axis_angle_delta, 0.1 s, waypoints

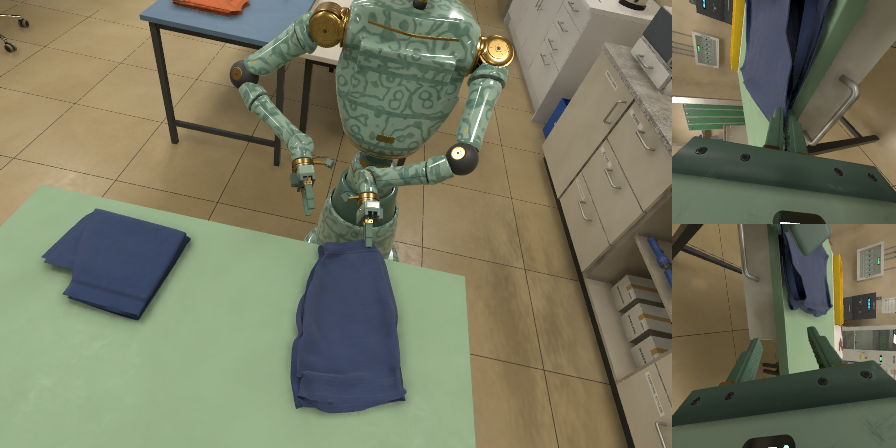R 403 -191 849, 81 35 -46, 45 13 88, 63. L 473 3 821, 90 17 -41, -40 -11 -91, 4. Base. Camera 1276 -112 1756, -68 1 -74, -14 98 14

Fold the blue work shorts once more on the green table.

right position: -0.4 1.3 -0.5; rotation: 0.00 -0.31 -0.95 2.0
left position: -1.8 0.6 0.1; rotation: -0.06 -0.18 -0.98 2.0; gripper: 0.0
base: 0.0 0.0 0.0
